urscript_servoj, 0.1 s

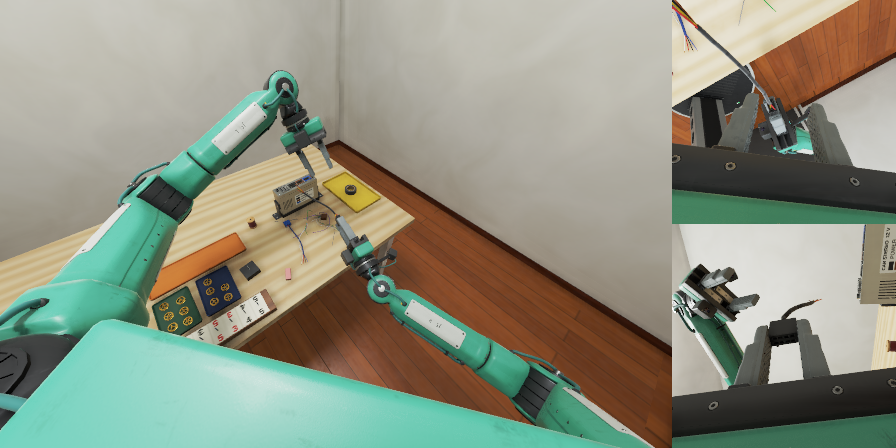R joints 28 22 -67 105 -81 -27 16, 553 93 202, 71 65 28, 24 15 -96, 25. L joints 71 34 -51 82 -85 101 62, 654 173 313, -13 -45 -88, 30 -86 40, 46. Torso joints 695. Camera 133 17 684, 65 14 -75, 21 -98 0
servoj([0.4808, 0.3784, -1.1624, 1.8408, -1.4051, -0.4685, 0.2819]) # right
rq_move(198) # right
servoj([1.2323, 0.5938, -0.8860, 1.4325, -1.4862, 1.7714, 1.0810]) # left
rq_move(148) # left
set_torso([0.695])

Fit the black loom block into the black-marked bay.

servoj([0.4848, 0.3707, -1.1581, 1.8123, -1.5625, -0.4679, 0.5862]) # right
rq_move(255) # right
servoj([1.2348, 0.5979, -0.8913, 1.4342, -1.4477, 1.7733, 1.0736]) # left
set_torso([0.696])
